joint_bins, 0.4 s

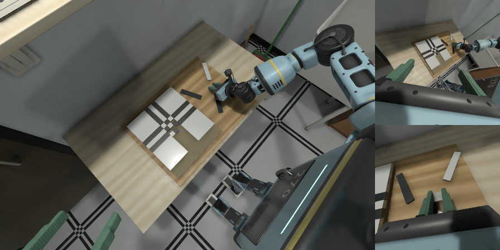R joints 90 50 -123 106 6 -51 -72, 528 -289 35, 76 -2 -64, -3 -100 0, 21. L joints 13 109 16 113 -37 59 -18, 389 314 456, 38 -64 -67, -70 -67 25, 110. Torso joints 510. Base. Camera 294 136 806, 23 -23 -95, -73 -68 -1

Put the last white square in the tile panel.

151 131 115 143 125 169 97 30 128 128 128 128 128 128 128 255 128 128 128 128
